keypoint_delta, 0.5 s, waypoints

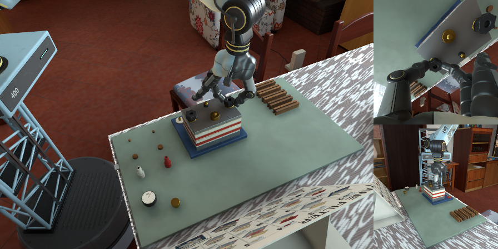R 85 549 617, -8 100 3, -92 -9 38, 24, tips 0 -26 175, 30 103 173, 0 21 177, -30 94 176. Base. Camera 709, -7 73 68, 100 9 0

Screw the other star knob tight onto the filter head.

R500499501504501499494500499t500499500i500501500m500501501r500500500 B500500500
